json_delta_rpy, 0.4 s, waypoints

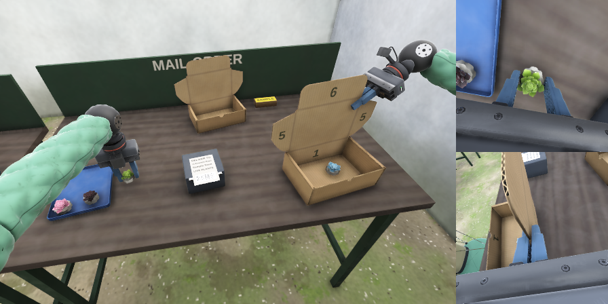R 848 -156 1032, -9 81 -58, 100 9 -3, 2. L 877 566 866, 0 0 -100, 9 -100 0, 38. Base. Camera 313 349 1416, 73 -14 -67, -21 -98 -3

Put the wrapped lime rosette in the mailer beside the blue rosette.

{"right": {"position": {"x": -0.7, "y": -0.4, "z": 0.0}, "rotation": {"roll": 0.0, "pitch": 0.0, "yaw": -0.1}, "grip": 0.00}, "left": {"position": {"x": -26.6, "y": -67.7, "z": 64.7}, "grip": 0.34}}
